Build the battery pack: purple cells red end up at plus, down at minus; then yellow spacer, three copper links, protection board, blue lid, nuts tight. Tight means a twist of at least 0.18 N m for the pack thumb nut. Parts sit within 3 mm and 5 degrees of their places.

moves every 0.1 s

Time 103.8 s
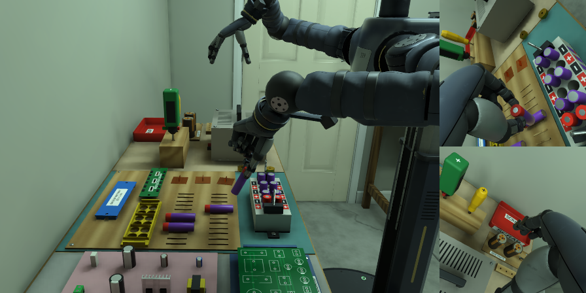C521 R509538546500600500400500507096t515488623i521606624m504606625r487607622l472604602e559515617 L517580426472596498510501401005t515468625i516439626m507456569r490459561l479460556e596527362

L526487523503494482500
L527490524503494482500
L526494522503494483500
L523498520504494485500
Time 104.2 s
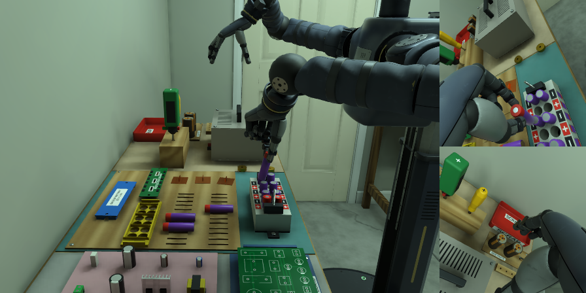C521 R509538546500600500400500507096t515488623i521606624m504606625r487607622l472604602e559515617 L527576435495600501518502402005t515468625i516439626m507456569r490459561l479460556e593528362

L518501515503496489500
L512503510502497493500
L506503505502498496500
L502501502
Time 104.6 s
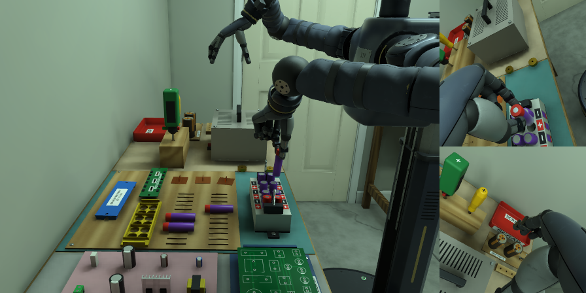C521 R509538546500600500400500507096t515488623i521606624m504606625r487607622l472604602e559515617 L535576441510599505525503403005t515468625i516439626m507456569r490459561l479460556e593528362

hold
L500500500
hold
L501500499500500502500
L501500496502500506500
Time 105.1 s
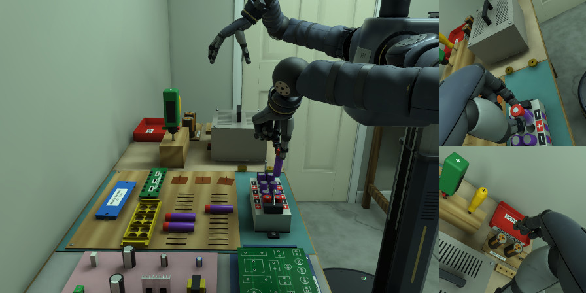C521 R509538546500600500400500507096t515488623i521606624m504606625r487607622l472604602e559515617 L535577441509599506525503403005t515468625i516439626m507456569r490459561l479460556e593528362

L502500495503500509500
L502500494503500510500
L502500496503500508500
L501500498
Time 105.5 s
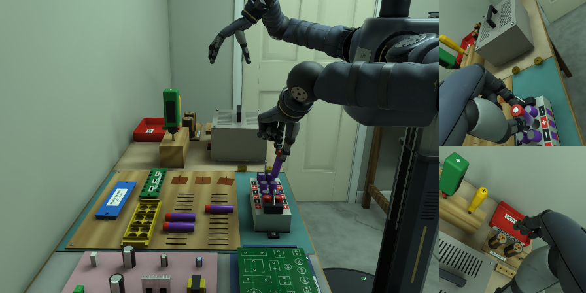C521 R509538546500600500400500507096t515488623i521606624m504606625r487607622l472604602e559515617 L535577439496599510524511403005t515468625i516439626m507456569r490459561l479460556e602524362

hold
L499500500
hold
L499501500
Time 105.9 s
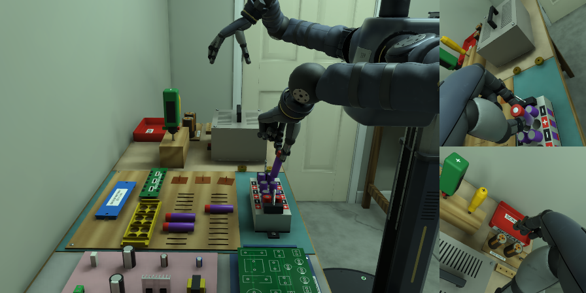C521 R509538546500600500400500507096t515488623i521606624m504606625r487607622l472604602e559515617 L535577439495599510524511403005t515468625i516439626m507456569r490459561l479460556e602524362

L498505501
L498509501500501501500
L498511501
L498511501
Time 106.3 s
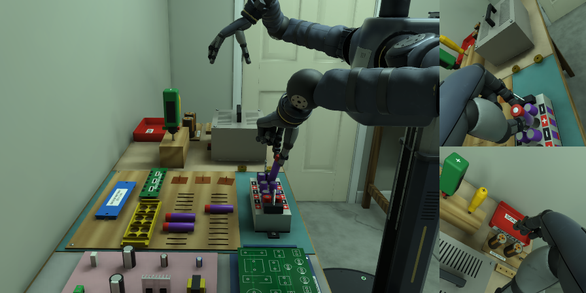C521 R509538546500600500400500507096t515488623i521606624m504606625r487607622l472604602e559515617 L534580439495599510523511403005t515468625i516439626m507456569r490459561l479460556e601525362

L497511501
L498509501
L500507500
L502504499t501494498i500505499m500500499l500500499
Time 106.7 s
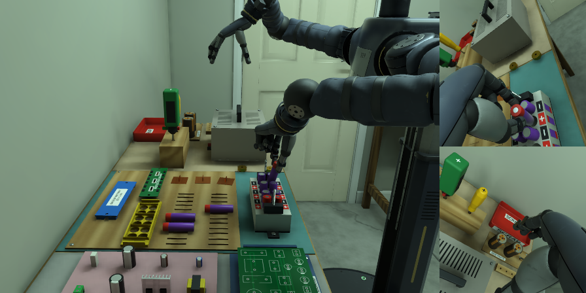C521 R509538546500600500400500507096t515488623i521606624m504606625r487607622l472604602e559515617 L533584440495599511522512403005t515468625i516439626m507456569r490459561l479460556e599526362

L503501499500499499500
L502501500500500497500
L500501500499500496500
L497502501498500494500
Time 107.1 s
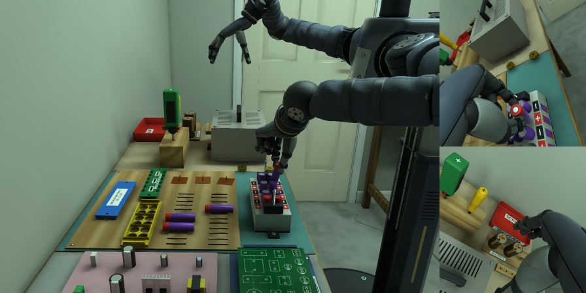C521 R509538546500600500400500507096t515488623i521606624m504606625r487607622l472604602e559515617 L534585439497599510523511403005t516467624i515438626m507456568r490459561l479460555e598526362

L495502501498500492500
L493502502497500490500
L491504503497500488500
L492504502497500490500
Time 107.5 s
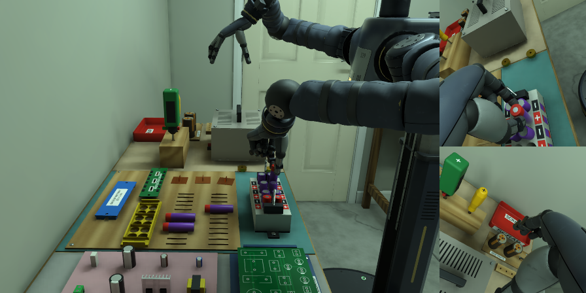C521 R509538546500600500400500507096t515488623i521606624m504606625r487607622l472604602e559515617 L532586440510599507524504403005t516467624i515438626m507456568r490459561l479460555e589531363

L496502501498500495500
hold
hold
L501499500
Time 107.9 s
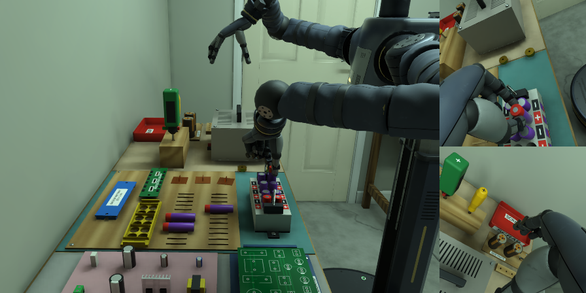C521 R509538546500600500400500507096t515488623i521606624m504606625r487607622l472604602e559515617 L531587440517598505524500403005t516467624i515438626m507456568r490459561l479460555e586533364

hold
L500501500
L499506500500500498500
L499510500500500497500t500496499i500504499
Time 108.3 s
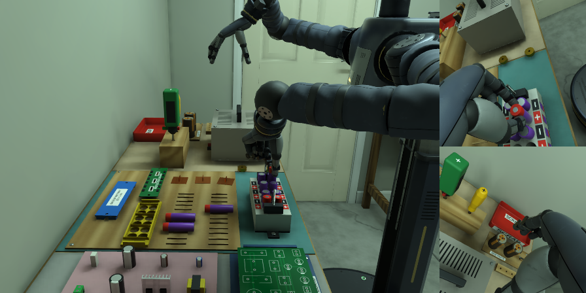C521 R509538546500600500400500507096t515488623i521606624m504606625r487607622l472604602e559515617 L531588440518598505524500403005t516467624i515438626m507456568r490459561l479460555e586533364

L498508500t500499500i500501500
Lt500501500i500499500
Lt500502500i500498500
L501499501t500503500i500497500
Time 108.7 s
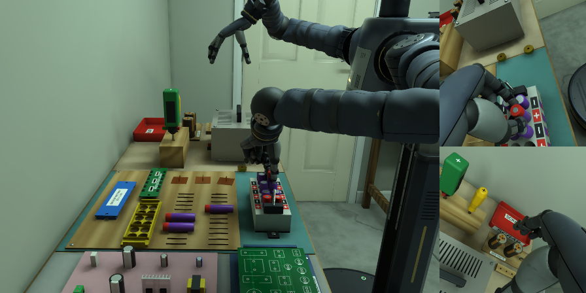C521 R509538546500600500400500507096t515488623i521606624m504606625r487607622l472604602e559515617 L531590440520598505524500403007t515469624i515437626m507456568r490459561l479460555e585534364

Lt500504500i499496500
Lt500503500m500500502r500500502l500500502
Lm500501503l500501502
Li500500499m500501504r500501503l501501503
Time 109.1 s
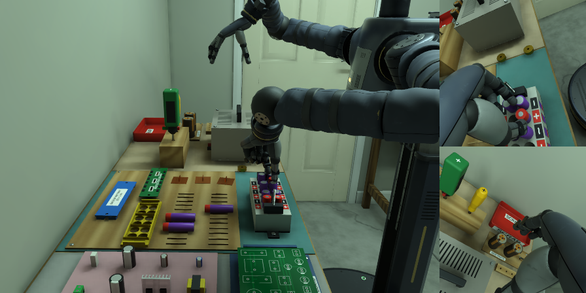C521 R509538546500600500400500507096t515488623i521606624m504606625r487607622l472604602e559515617 L531590440520598505524500403012t515472624i515433626m507456569r490459562l478460556e585534364

Lr500500502l501501503
Lm500500502r500500502l500500502
Lm500499502r500500502
L499499499l500500501
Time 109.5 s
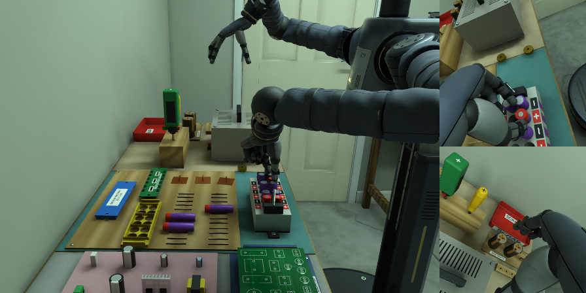C521 R509538546500600500400500507096t515488623i521606624m504606625r487607622l472604602e559515617 L531590440520598505524500403012t515472624i515434625m507457573r490460565l478461559e585534364

L497494499500501501500
L493490498499502503500
L479493494498504508500
L465499489497507513500
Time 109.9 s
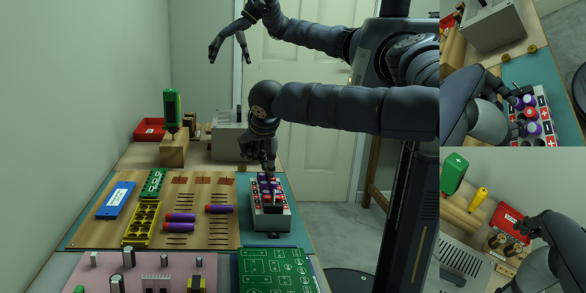C521 R509538546500600500400500507096t515488623i521606624m504606625r487607622l472604602e559515617 L528587440516599503522500403012t515472624i515433625m507456574r490460566l479461560e583534365

L459504486497508515500
L458508486498508515500
L459511486498508515500
L461514486498508515500e487507506
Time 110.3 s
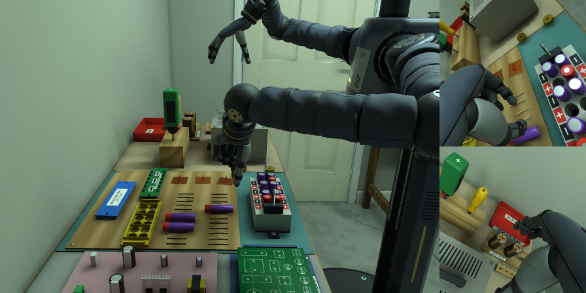C521 R509538546500600500400500507096t515488623i521606624m504606625r487607622l472604602e559515617 L507590433492600499509500400012t515472624i515433625m507456574r490460566l479461560e577538368

L467516488499507514500e490505505
L474518491500506512500
L484516494500504509500
L493512497500502506500
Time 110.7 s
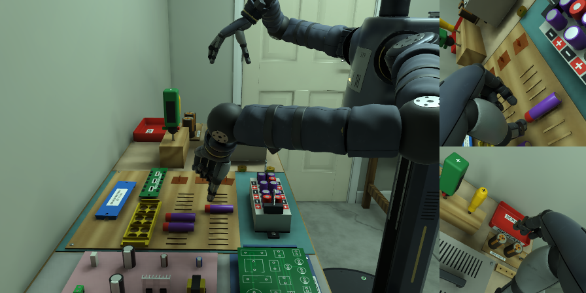C521 R509538546500600500400500507096t515488623i521606624m504606625r487607622l472604602e559515617 L495597429475597500500500400012t515472624i515433625m507456574r490460566l479461560e573541369

L498506499500501503500
hold
hold
hold
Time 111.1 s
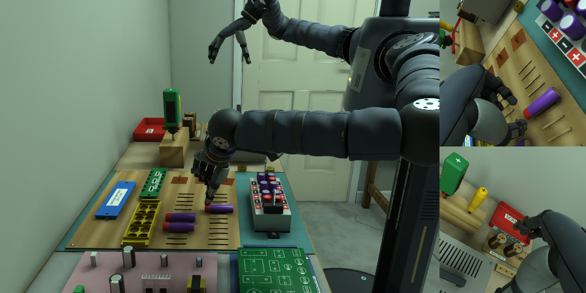C521 R509538546500600500400500507096t515488623i521606624m504606625r487607622l472604602e559515617 L494599429473596500499500400012t515472624i515433625m507456574r490460566l479461560e574541369

L501507501
L501514501500501500500
L501516501
L500513501
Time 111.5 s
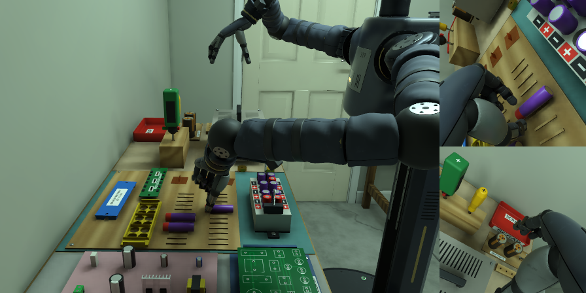C521 R509538546500600500400500507096t515488623i521606624m504606625r487607622l472604602e559515617 L495604429473596500498500400012t515472624i515433625m507456574r490460566l479461560e573543370

L500509500
L500506500
hold
hold
hold
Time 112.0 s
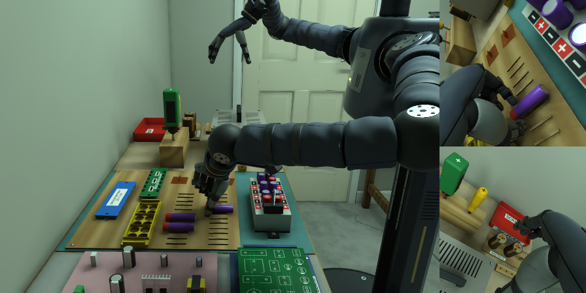C521 R509538546500600500400500507096t515488623i521606624m504606625r487607622l472604602e559515617 L495606429473596500498500400013t515473624i515433625m507456574r490460566l479461560e573544370

Lt500495500i501504500
hold
Lt500495500i500504500
Lt500495500i500504500
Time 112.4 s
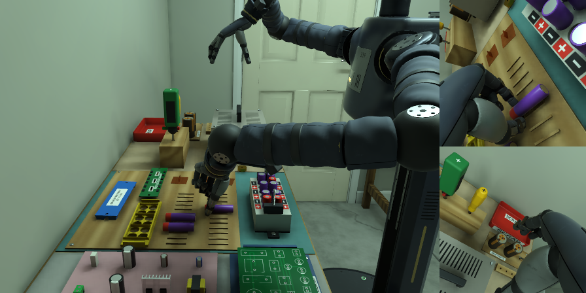C521 R509538546500600500400500507096t515488623i521606624m504606625r487607622l472604602e559515617 L495606429473596500498500400007t515469625i515437625m507456574r490460566l479461560e573544370

Lt500498500i500504500
Li500501500
Lt501497499i500502499m499500499r500500499l500500499
Lr500500498l500500498
L500500500t501495499i501503499m500500498
L500497500
L500493500500500497500
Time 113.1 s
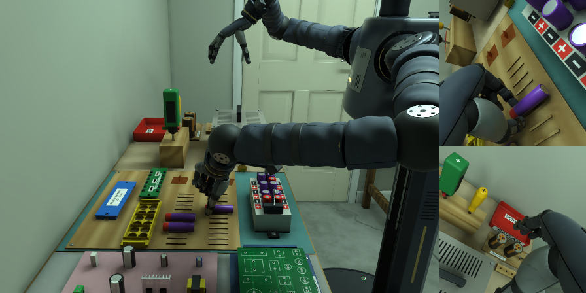C521 R509538546500600500400500507096t515488623i521606624m504606625r487607622l472604602e559515617 L495606429473596500498500400006t515468625i516438625m506456572r490460564l478461558e573544370

L500489500500500491500
L500488501500500487500
L501488501500499486500
L503488500499499485500
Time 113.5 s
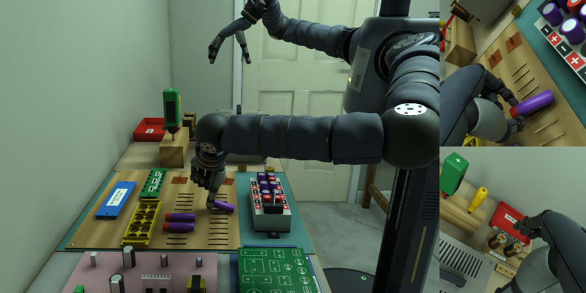C521 R509538546500600500400500507096t515488623i521606624m504606625r487607622l472604602e559515617 L496601429489599500499500400005t515467625i516438625m507456572r490460564l478461558e568544373

L504488500499500485500
L505488500500500486500
L506489500500500486500
L505491500500500488500
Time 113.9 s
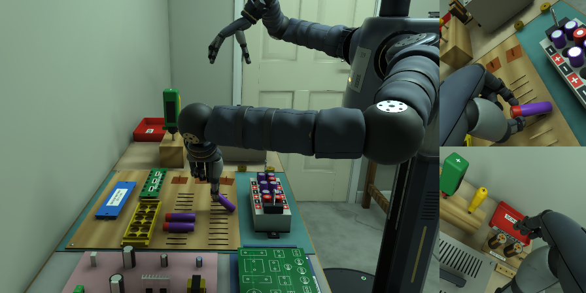C521 R509538546500600500400500507096t515488623i521606624m504606625r487607622l472604602e559515617 L499596429510599500499500400005t515467625i516438625m507456572r490460564l478461558e562544376

Le493495503
hold
hold
hold
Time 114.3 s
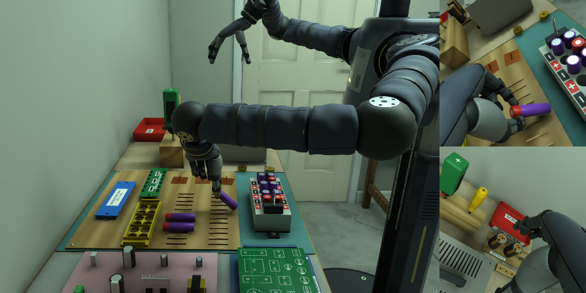C521 R509538546500600500400500507096t515488623i521606624m504606625r487607622l472604602e559515617 L499595429516599500499500400005t515467625i516438625m507456572r490460564l478461558e561542377

L501492500500500502500t500495499i500506499m500500498r500499498l501499499
L503484500500500505500t501495499m500500497l501499498
L511475500500500511500r500499498
L521470499501500516500r500500498l500500498
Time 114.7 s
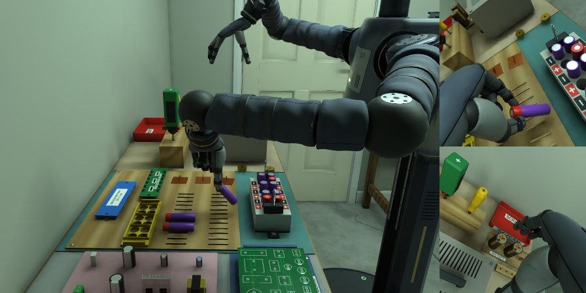C521 R508538546500600500400500507096t515488623i521606624m504606625r487607622l472604602e559515617 L501589429508600500499500400005t515468625i515438626m507456569r490459562l479460556e565540373

L530472499502499519500
L536478500502499519500
L539484500501500519500
L539488501501500519500
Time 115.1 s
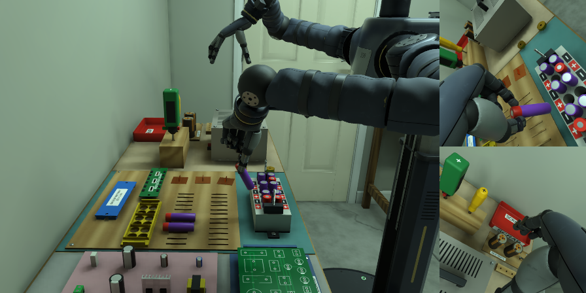C521 R509538545500600500400500506096t515488623i521606624m504606625r487607622l472604602e559515617 L514579429479598501500501400005t515468625i515438626m507456569r490459561l479460555e588531363

L537492501501500517500t500494498m500500499r500499500
L533495501501501514500
L523498501501501510500
L513500500501500506500
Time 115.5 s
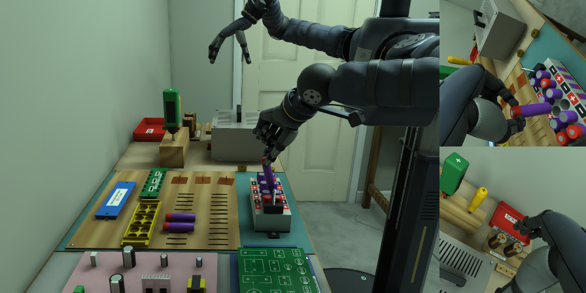C521 R509538546500600500400500507096t515488623i521606624m504606625r487607622l472604602e559515617 L527576429458591502499502400005t515467624i515438626m507456568r490459561l479460555e609520362

L505501500
hold
L500500500
hold
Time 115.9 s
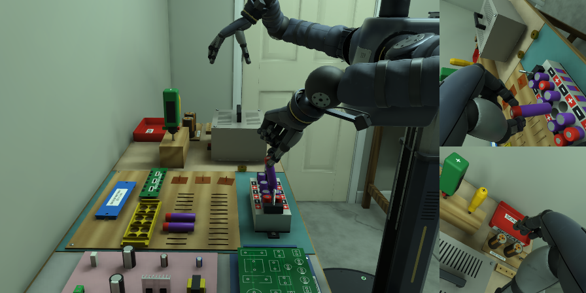C521 R509538546500600500400500507096t515488623i521606624m504606625r487607622l472604602e559515617 L528576429456590503499503400005t515467624i515438626m507456568r490459561l479460555e612519362

L500500500
L501504500501501499500
L502508500501501498500
L502510500
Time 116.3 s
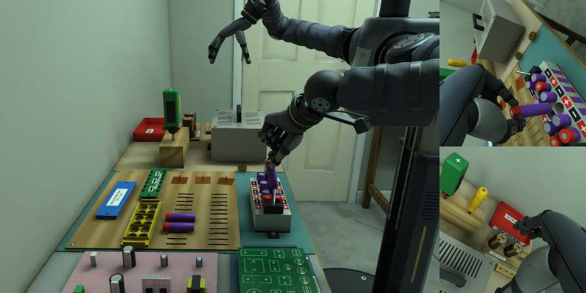C521 R509538546500600500400500507096t515488623i521606624m504606625r487607622l472604602e559515617 L529579429458591504498504400005t515467624i515438626m507456568r490459561l479460555e611519362

L503511500500500499500
L504512500
L503511500
L501508500
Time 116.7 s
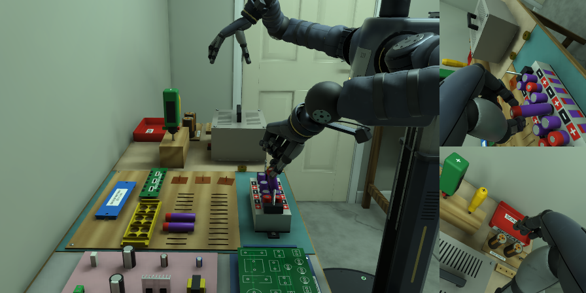C521 R509538546500600500400500507096t515488623i521606624m504606625r487607622l472604602e559515617 L530584429458591504498504400005t515467624i515438626m507456568r490459561l479460555e611519362

L499505500
L497502500500500501500
L497501500500500502500
L500501500500500503500
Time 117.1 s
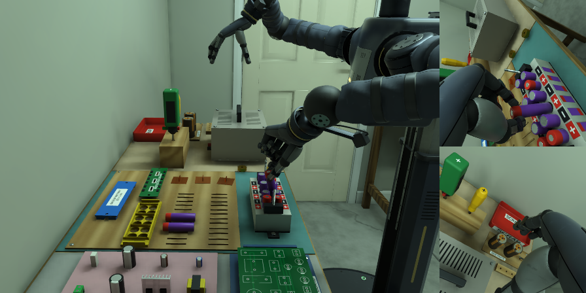C521 R509538546500600500400500507096t515488623i521606624m504606625r487607622l472604602e559515617 L529585429456590504498504400005t515467624i515438626m507456568r490459561l479460555e610519362

L502502500500500505500
L504502500500500508500
L507503500500500510500
L509504500500500512500
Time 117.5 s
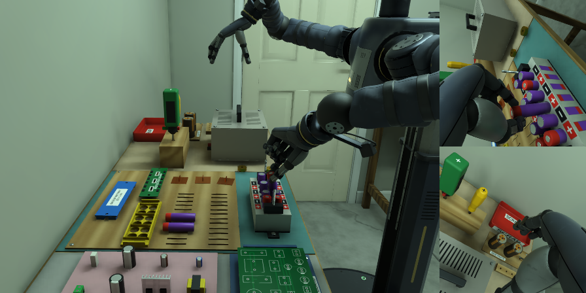C521 R509538546500600500400500507096t515488623i521606624m504606625r487607622l472604602e559515617 L531586429446584504498503400005t515467624i515438626m507456568r490459561l479460555e614517362

L509505500500500512500t499495499
L505503500500500508500
hold
hold
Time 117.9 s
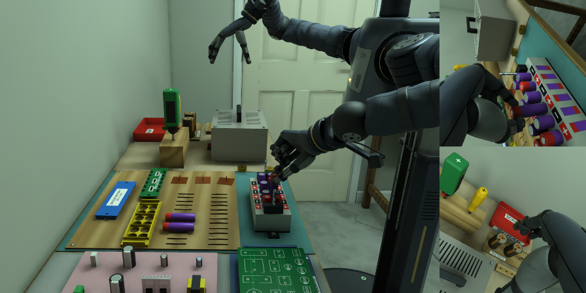C521 R509538546500600500400500507096t515488623i521606624m504606625r487607622l472604602e559515617 L532587429438578504497503400006t514468625i515438626m507456568r490459561l479460555e619515363

L501507500500500501500
L503512500500500503500t500496499i501504499
L502509500t500499500i500501500
Lt500501500i500499500
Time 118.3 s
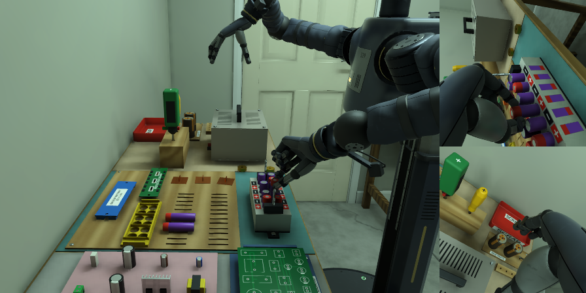C521 R509538546500600500400500507096t515488623i521606624m504606625r487607622l472604602e559515617 L533590429436577504497503400006t514468625i515438626m507456568r490459561l479460555e618516363

Lt500502500i500498500
Lt500503500i499497500
Lt500504500i499496500
Lm500500502r500500502l500500501
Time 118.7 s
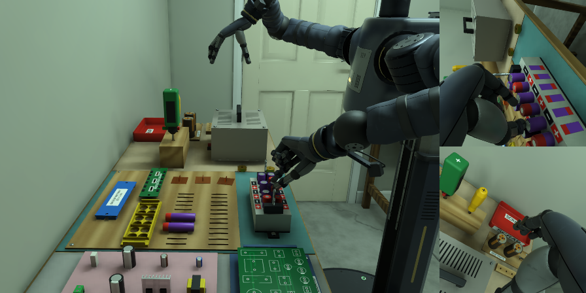C521 R509538546500600500400500507096t515488623i521606624m504606625r487607622l472604602e559515617 L533590429436577504497503400010t514471625i515435626m507456568r490459561l479460555e618516363

Ll500500502
Lt501501500
Lt501500500i500501500m500500502r500500502l500500502
Ll500500502
Lm499500502r500500502
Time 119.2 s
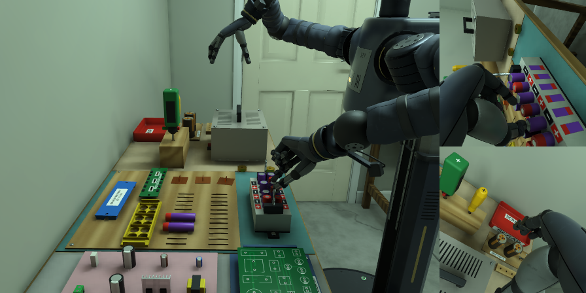C521 R509538546500600500400500507096t515488623i521606624m504606625r487607622l472604602e559515617 L533590429436577504497503400013t515473625i515434626m507456571r490459564l478460558e618516363

L500498500m499500502
L497494500500500499500r500501501l501500501
L490490499500500498500m500500502
L471492496500500495500r500501501
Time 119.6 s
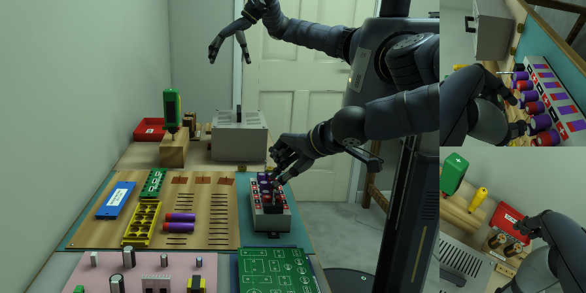C521 R509538546500600500400500507096t515488623i521606624m504606625r487607622l472604602e559515617 L531588429437578504497503400013t515473625i515434626m506457573r490459565l479460559e618516363

L453496493499499491500l500501501
L443501491499499489500
L442504491499499489500
L443505491499499490500
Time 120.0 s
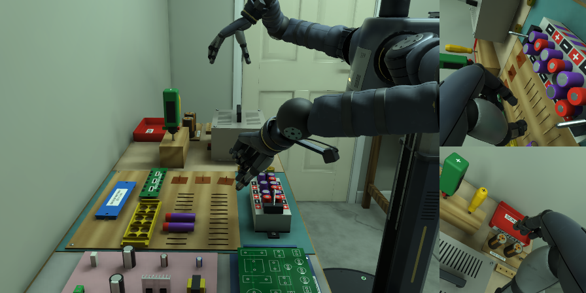C521 R508538545500600500400500507096t515488623i521606624m504606625r487607622l472604602e559515617 L509588425449586503499502400013t515473625i515434626m506457574r491460566l479461560e597527362

L445506492499499490500
L445508492499500490500e445521517
L445511491498500490500
L451514492498499491500
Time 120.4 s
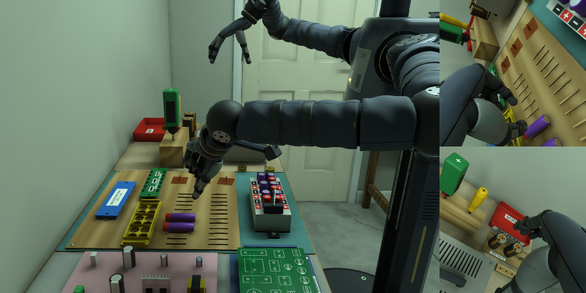C521 R509538546500600500400500507096t515488623i521606624m504606625r487607622l472604602e559515617 L486592422463593502499501400013t515473625i515434626m506457574r491460566l479461560e572538369

L461516494499499492500
L475514495499499495500
L488511497499499498500
L496507498
